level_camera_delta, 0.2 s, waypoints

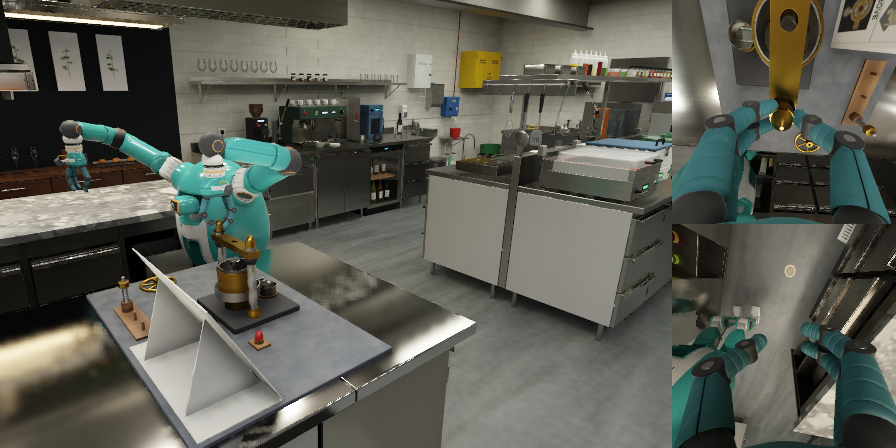R -1047 401 1784, 0 100 1, -90 0 43, 37, tips 0 -28 145, 12 26 147, -12 27 147. L -349 394 1260, 0 100 1, -74 0 -67, 14, tips 0 16 145, 12 -14 146, -12 -16 146. Base. Camera 658, 0 30 95, 100 0 0

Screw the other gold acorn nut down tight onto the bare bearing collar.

R500500500500500500501t500500500i500500500m500500500 L500500499499552500486t500475487i500519492m500521491
